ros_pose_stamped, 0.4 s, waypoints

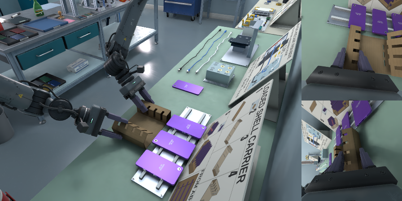R 354 -106 53, 71 50 -49, 0 -69 -72, 48. L 355 59 38, 71 0 -71, 0 -100 0, 39. Base. Camera 732 -474 586, -44 65 -62, 84 54 -3
right_pose: {position: {x: 0.3544, y: -0.1062, z: 0.0533}, orientation: {x: -0.849, y: 0.152, z: -0.356, w: 0.360}}
right_gripper: {position: 0.0484}
left_pose: {position: {x: 0.3547, y: 0.0595, z: 0.0384}, orientation: {x: 0.923, y: -0.001, z: 0.384, w: 0.001}}
left_gripper: {position: 0.0393}
base: {forward: 0.0000, left: 0.0000, turn_left: 0.000}

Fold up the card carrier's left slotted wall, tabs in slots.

right_pose: {position: {x: 0.3545, y: -0.0972, z: 0.0491}, orientation: {x: -0.892, y: 0.100, z: -0.371, w: 0.239}}
right_gripper: {position: 0.0415}
left_pose: {position: {x: 0.3544, y: 0.0571, z: 0.0373}, orientation: {x: 0.924, y: -0.004, z: 0.383, w: -0.002}}
left_gripper: {position: 0.0335}
base: {forward: -0.0001, left: -0.0001, turn_left: 0.000}
